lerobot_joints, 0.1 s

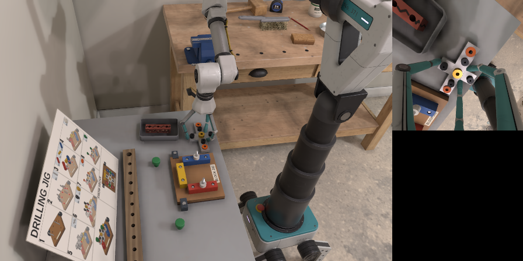R joints 70 52 -120 125 50 -64 -90, 370 -193 15, 0 0 -100, -100 6 0, 60, tips 0 -52 199, 19 20 197, -22 20 197. Torso joints 497. Camera 660 639 944, -21 -67 -72, -97 25 5
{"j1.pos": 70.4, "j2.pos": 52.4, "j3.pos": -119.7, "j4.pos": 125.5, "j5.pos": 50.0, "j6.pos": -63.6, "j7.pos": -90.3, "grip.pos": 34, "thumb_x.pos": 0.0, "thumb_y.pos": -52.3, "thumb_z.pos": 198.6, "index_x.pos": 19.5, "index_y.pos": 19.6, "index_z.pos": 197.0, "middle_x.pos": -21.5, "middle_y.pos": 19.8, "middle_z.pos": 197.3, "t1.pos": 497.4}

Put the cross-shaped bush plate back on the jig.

{"j1.pos": 70.6, "j2.pos": 52.5, "j3.pos": -119.7, "j4.pos": 125.7, "j5.pos": 50.3, "j6.pos": -63.8, "j7.pos": -90.3, "grip.pos": 26, "thumb_x.pos": 0.0, "thumb_y.pos": -7.9, "thumb_z.pos": 189.7, "index_x.pos": -1.5, "index_y.pos": -14.4, "index_z.pos": 185.0, "middle_x.pos": -0.5, "middle_y.pos": -12.2, "middle_z.pos": 186.3, "t1.pos": 497.4}
